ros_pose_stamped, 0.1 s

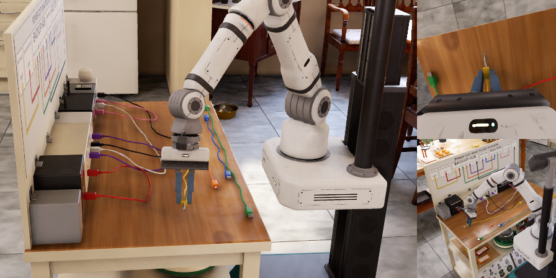R 458 393 809, 3 26 -96, 100 -9 1, 14. Base. Camera 555 1654 1471, -11 -92 -37, -99 11 3
pose: {position: {x: 0.4575, y: 0.3932, z: 0.8092}, orientation: {x: -0.731, y: -0.669, z: -0.100, w: 0.087}}
gripper: {position: 0.0140}
base: {forward: 0.0000, left: 0.0000, turn_left: 0.000}

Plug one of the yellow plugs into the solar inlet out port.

pose: {position: {x: 0.4745, y: 0.4007, z: 0.8209}, orientation: {x: -0.784, y: -0.605, z: -0.111, w: 0.083}}
gripper: {position: 0.0000}
